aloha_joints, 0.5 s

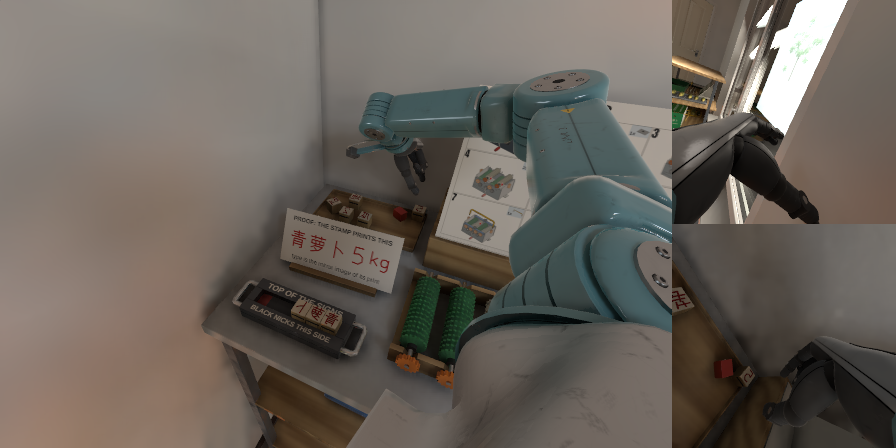R joints 112 77 -124 79 55 -90 74, 363 -677 132, -44 -10 -89, 23 -97 -1, 28, tips 15 17 124, 15 77 126, 6 44 75. L joints -29 5 -20 131 97 68 -32, 345 297 83, 92 16 -35, 12 -98 -15, 96, tips 15 12 123, 21 -106 124, 4 -106 125. Torso joints 343. Base. Head -50 41. Camera 110 -65 548, 48 -59 -65, -77 -64 0
[-0.500, 0.087, -0.352, 2.280, 1.695, 1.184, -0.553, 1.00, 0.015, 0.012, 0.123, 0.021, -0.106, 0.124, 0.004, -0.106, 0.125, 1.962, 1.352, -2.172, 1.386, 0.968, -1.562, 1.290, 0.30, 0.015, 0.017, 0.124, 0.015, 0.077, 0.126, 0.006, 0.044, 0.075, 0.343, 0.000, 0.000, 0.000, -0.880, 0.709]

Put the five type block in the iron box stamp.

[-0.500, 0.086, -0.352, 2.282, 1.695, 1.184, -0.555, 1.00, 0.015, 0.012, 0.123, 0.021, -0.106, 0.124, 0.004, -0.106, 0.125, 1.701, 1.261, -2.157, 1.150, 1.021, -1.298, 1.316, 0.30, 0.015, 0.017, 0.124, 0.015, 0.077, 0.126, 0.006, 0.044, 0.075, 0.342, 0.000, 0.000, 0.000, -0.879, 0.709]
